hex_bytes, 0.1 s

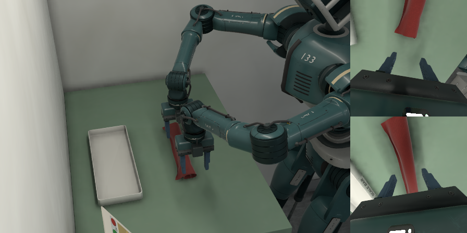R -15 1031 1414, 1 100 1, 98 -1 21, 68. L 34 1017 1207, 1 100 1, 98 -2 20, 62. Base. Camera 1099, -2 56 83, 100 3 0

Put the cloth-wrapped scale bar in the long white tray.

80080080080080080062A72C8807D280D8038015D1800800800
